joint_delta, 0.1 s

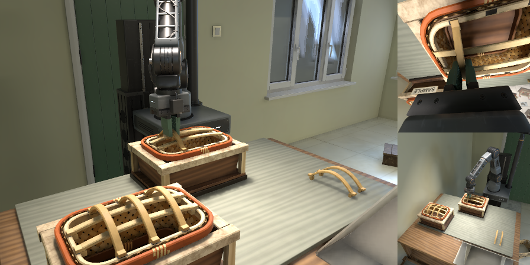R joints 31 14 120 2 44 -33, 393 -196 175, 5 0 -100, 0 100 0, 11. Torso joints 509. Base. Camera 1131 -598 455, -79 53 -32, 56 83 0

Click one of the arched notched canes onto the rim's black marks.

R498511498495500506489 T499 B500500500
